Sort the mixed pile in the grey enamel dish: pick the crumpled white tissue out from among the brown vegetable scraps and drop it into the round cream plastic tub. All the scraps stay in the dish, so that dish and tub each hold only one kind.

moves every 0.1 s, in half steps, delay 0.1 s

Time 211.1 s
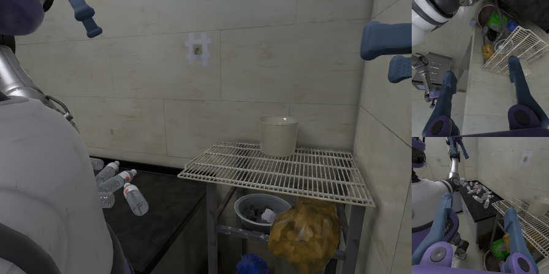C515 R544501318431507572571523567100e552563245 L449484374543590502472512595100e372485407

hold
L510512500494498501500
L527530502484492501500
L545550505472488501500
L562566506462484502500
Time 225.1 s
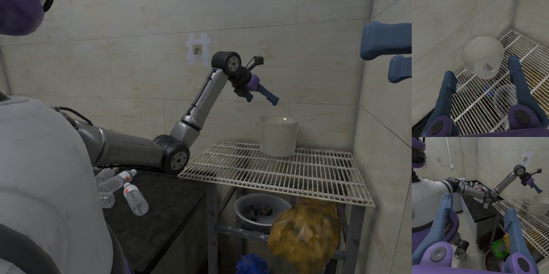C515 R544501318431507572571523567100e552563245 L550533474564559549561500421100e472563423

L500502500
hold
hold
hold
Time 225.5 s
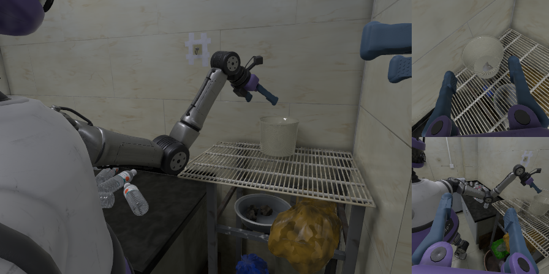C515 R544501318431507572571523567100e552563245 L550533474564559549561500421100e472563423

hold
hold
hold
hold
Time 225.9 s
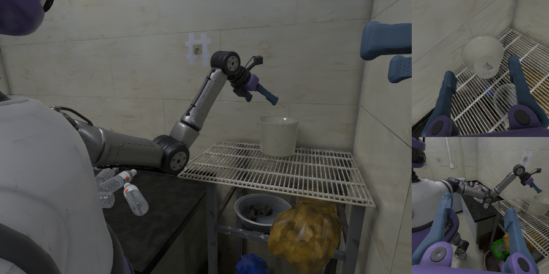C515 R544501318431507572571523567100e552563245 L550533474564559549561500421100e472563423

hold
hold
hold
hold
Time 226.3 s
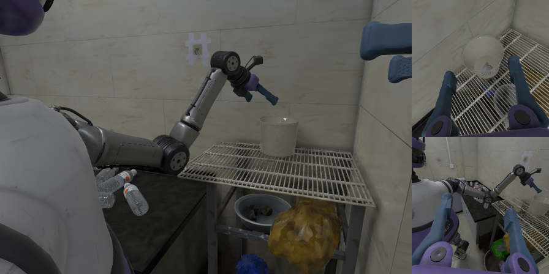C515 R544501318431507572571523567100e552563245 L550533474564559549561500421100e472563423

done
